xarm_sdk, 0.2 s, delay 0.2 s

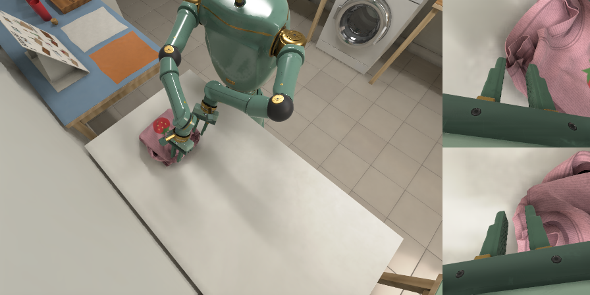R 672 62 79, 46 -5 -88, -3 -100 4, 24. L 512 61 77, 58 -8 -81, 31 -90 31, 28. Base. Camera 837 443 948, -33 -26 -91, -58 82 -2
right.set_servo_cartesian([671.7, 61.9, 79.5, 177.2, -27.7, -0.5])
right.set_gripper_position(185)
left.set_servo_cartesian([511.7, 61.2, 77.1, 159.3, -29.8, 29.6])
left.set_gripper_position(213)
base.move(0.0, 0.0, 0.0)

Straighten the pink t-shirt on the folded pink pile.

right.set_servo_cartesian([671.3, 65.6, 105.8, 179.7, -28.3, -1.6])
right.set_gripper_position(232)
left.set_servo_cartesian([508.2, 66.4, 102.8, 164.4, -32.4, 24.3])
left.set_gripper_position(244)
base.move(0.0, -0.1, 0.0)
